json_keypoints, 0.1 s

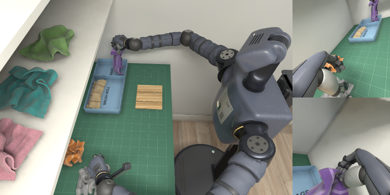R 677 -540 999, 35 -35 -87, 62 -61 49, 0, tips 15 42 123, 23 56 125, 5 55 124, -10 43 56, -22 42 51. L 628 202 928, -2 -35 -94, -69 68 -25, 29, tips 15 -25 124, 23 -69 125, 7 -70 125, -10 -40 66, -22 -39 59. Base. Camera 427 546 1840, 3 -63 -78, -100 -5 0
{"right": {"points": [635.1, -498.1, 1103.5, 670.9, -533.4, 994.1, 683.4, -545.6, 1003.9], "thumb": [15.0, 42.2, 122.6], "index": [23.1, 56.0, 124.5], "middle": [5.4, 55.2, 124.0], "ring": [-10.0, 43.0, 55.7], "little": [-21.8, 41.7, 50.6]}, "left": {"points": [630.2, 244.3, 1040.7, 611.4, 219.1, 922.3, 645.3, 185.2, 934.4], "thumb": [14.8, -25.0, 123.9], "index": [23.4, -69.4, 125.4], "middle": [6.7, -69.5, 125.2], "ring": [-9.8, -40.2, 66.2], "little": [-21.7, -39.5, 59.0]}, "base": [0.0, 0.0, 0.000]}

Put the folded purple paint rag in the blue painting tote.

{"right": {"points": [644.2, -498.0, 1097.0, 681.2, -532.9, 987.9, 693.8, -545.1, 997.9], "thumb": [15.9, 49.6, 119.8], "index": [22.3, 51.8, 123.0], "middle": [5.4, 51.4, 122.2], "ring": [-10.2, 42.7, 56.1], "little": [-21.1, 40.9, 51.3]}, "left": {"points": [630.1, 244.4, 1040.5, 611.4, 219.3, 922.1, 645.5, 185.3, 934.3], "thumb": [14.9, -24.8, 123.9], "ring": [-9.8, -40.1, 66.5], "little": [-21.3, -39.6, 58.7]}, "base": [-0.1, 0.0, 0.000]}
